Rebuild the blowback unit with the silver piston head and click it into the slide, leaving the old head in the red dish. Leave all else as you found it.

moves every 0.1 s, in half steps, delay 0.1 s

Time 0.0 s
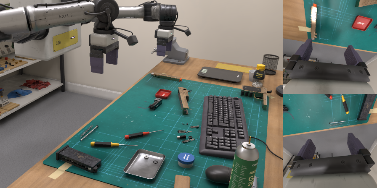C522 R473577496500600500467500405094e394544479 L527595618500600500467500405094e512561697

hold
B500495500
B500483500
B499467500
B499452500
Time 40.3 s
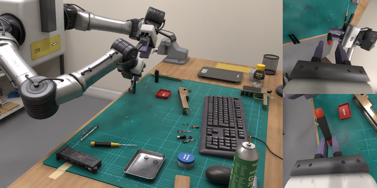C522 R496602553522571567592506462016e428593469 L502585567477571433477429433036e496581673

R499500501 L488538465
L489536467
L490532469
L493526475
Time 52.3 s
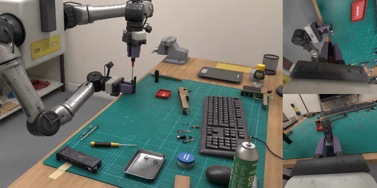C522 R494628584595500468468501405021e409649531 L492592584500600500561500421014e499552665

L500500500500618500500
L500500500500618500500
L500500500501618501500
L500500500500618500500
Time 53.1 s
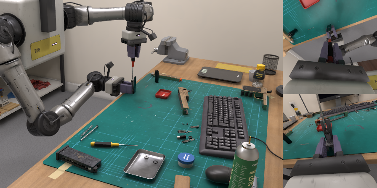C522 R494628584595500468468500405021e409649531 L492592584500600500415500447014e499556665

L499500501500620500500
L499500501501620499500
L500502500501618499500
L500500500500618500500e500504497
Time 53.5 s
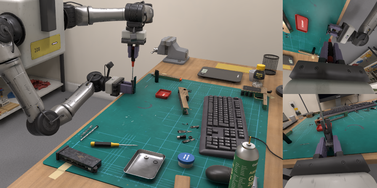C522 R494628584595500468468500405021e408648531 L492592584500600500404500527014e499559664

L500500500501618501500
L501498501500618500500
L500498500500620500500
L500500500500620500500
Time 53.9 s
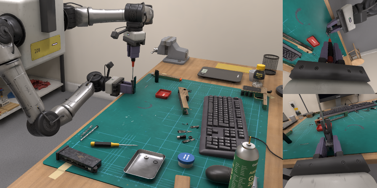C522 R494628584595500468468500405021e409649531 L492592584500600500456500590014e499560664

L500500500500618500500e500502500
L500500500500618500500
L501500501500618500500
L500502500500620500500e499492501
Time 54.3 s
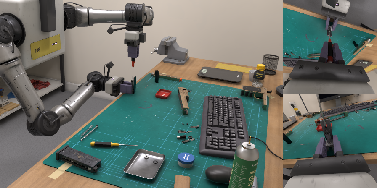C522 R494628584595500468468500405021e409649531 L492592584500600500537500593014e500561664

L500500500500620500500e499482504
L501500501500610500500
L501506501500572500500
L500514500
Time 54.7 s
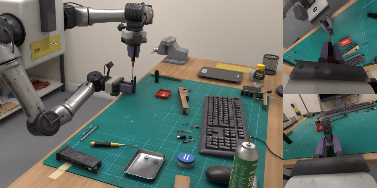C522 R494627584595500468468501405021e409648531 L492591584500600500593500536014e499560664

L500508500500506500500
L500506500
hold
hold
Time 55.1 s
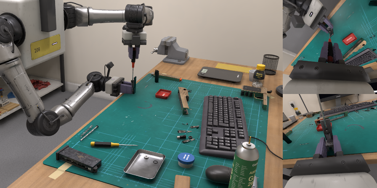C522 R494628584595500468468500405021e408649531 L492593584500600500597500523014e499561664

L500506500500452500500e499490501
L500506500500406500500
L500506500500382500500
L497506500500380500500
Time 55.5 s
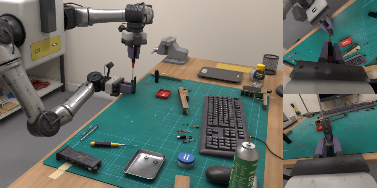C522 R494628584595500468468500405021e409650531 L492593584500600500586500551014e499560665

L497506500500378500500
L499506499500378500500
L499506499500378500500e500492500
L499506499500380500500
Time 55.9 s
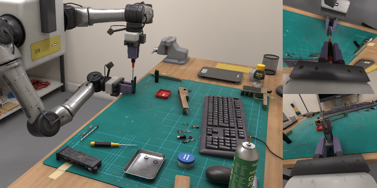C522 R494628584595500468468500405021e409650531 L492593584500600500520500598014e499559665

L500506500500380500500
L500506500500378500500e499488501
L500506500500378500500
L500506500500378500500
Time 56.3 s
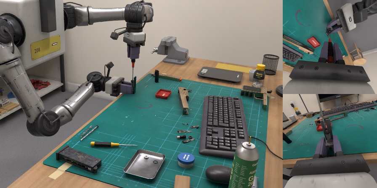C522 R494628584595500468468500405021e408649531 L492593584500600500440500580014e499556665

L500506500500378500500
L500506500500380500500
L500506500500380500500e499490501
L500506500500378500500
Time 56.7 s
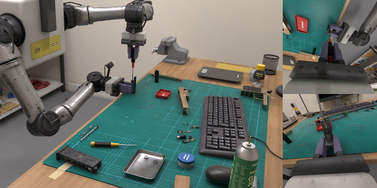C522 R494628584595500468468500405021e408649531 L492593584500600500400500509014e499555665

L500506500500378500500
L500506500500378500500e499490501
L500506500500380500500
L501506501500380500500
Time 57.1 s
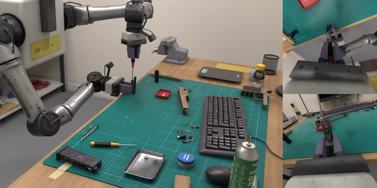C522 R494628584595500468468500405021e409649531 L492593584500600500426500432014e499552665

L501506501500378500500e497486503
L501506501500378500500
L499506501499378499500
L499506501499378499500
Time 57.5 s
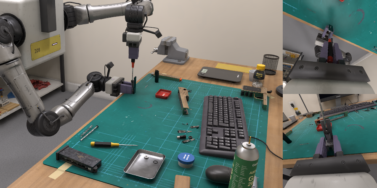C522 R494628584595500468468500405021e409649531 L493593584500600500501500400014e498549665

L499506501500380500500
L500504500500388500500e497484500
L500500500500426500500
L500494500500468500500
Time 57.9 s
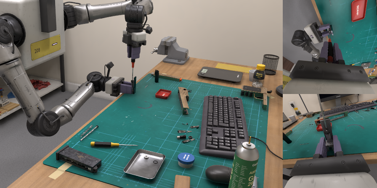C522 R494628584595500468468500405021e409649531 L493593584500600500574500432014e498547665

L500492500500492500500
hold
hold
hold
